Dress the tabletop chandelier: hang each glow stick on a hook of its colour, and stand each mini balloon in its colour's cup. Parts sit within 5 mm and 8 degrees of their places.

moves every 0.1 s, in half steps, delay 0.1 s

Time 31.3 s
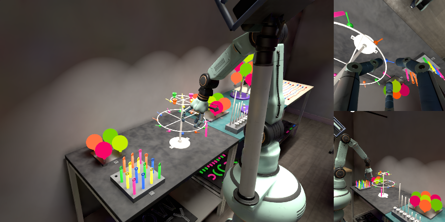C525 R537635506479597509438494422055t500475646i521512647m451528647e589514453

R404514419499536507500
R402516417498536509500
R401516419499536507500
R403516420499538507500
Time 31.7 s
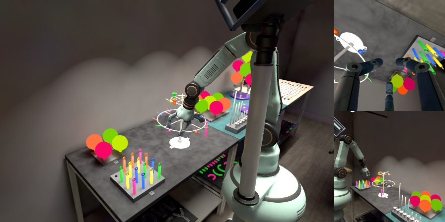C525 R513639487478596516417490444055t500475646i521512647m451528647e579515453

R401518422501538508500
R400518420501538508500
R401518422502538507500
R401518422502538507500
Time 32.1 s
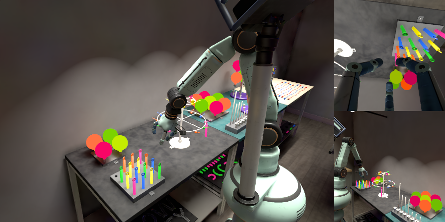C525 R492642470479595524405487470055t500475646i521512647m451528647e562521449

R400518423502538507500
R401522424503538505500
R406536428505536504500
R413552432503534505500
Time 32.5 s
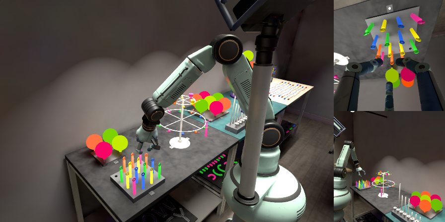C525 R472645456483594531401484495055t500475646i521512647m451528647e547529443

R433572449503526505500
R457584467502516504500
R480580486500506503500
R494568498
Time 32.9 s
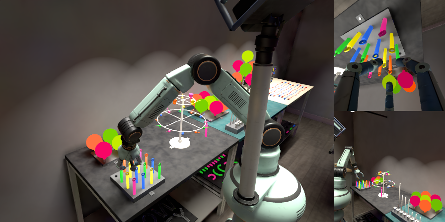C525 R457662444488592537403481515055t500475646i521512647m451528647e527548434

R500550500
R500534500500500500500
R500518500
hold
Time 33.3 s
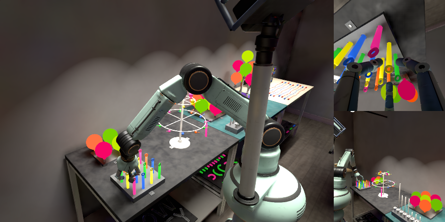C525 R457672444488592537403481515055t500475646i521512647m451528647e524552434

hold
hold
Rt500503501i497499501
hold
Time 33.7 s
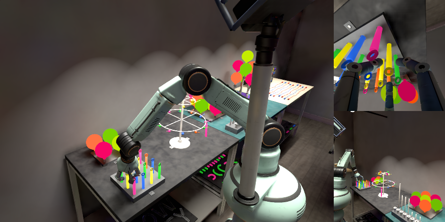C525 R457673444488592537403481515054t500475646i521512647m451528647e523553434

Rt500503501
Rt500503501i498498501
Rt500504500i498498500
Rt500505500i497498500
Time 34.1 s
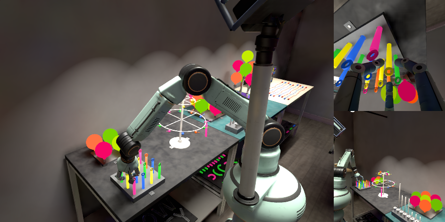C525 R457672444488592537403481515050t500479648i518511648m451528647e523552434

Rt500506499i496498499
Rt500505499i496498499
Ri496498499
hold
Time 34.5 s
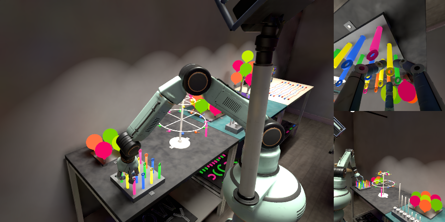C525 R457672444488592537403481515042t500486647i514509647m451528647e523552434

Ri496498499
Rt500502499i497497499
R500498500t500503499i497497499
R500486500t500504499i497496499
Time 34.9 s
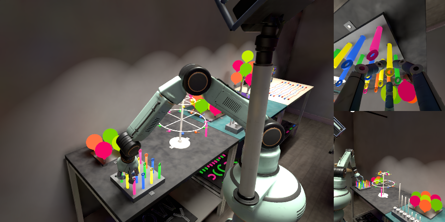C525 R457672444488592537403481515041t500486647i513508647m451528647e523552434

R500468500i496495498
R502436501i496494497
R506408502500498500500
R521390510500496500500
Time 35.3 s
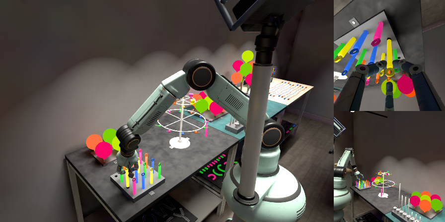C525 R457659444487592537403481514041t500486647i513507647m451528647e529545435

R535382517500494500500
R553386527500492500500
R571398534501488498500
R583412541501484498500
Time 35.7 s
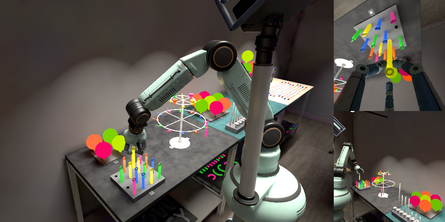C525 R466637449484592536402480509041t500486647i513507647m451528647e543532438

R592424546498484499500
R601436551498484499500
R605448555501482498500
R607456562501478498500
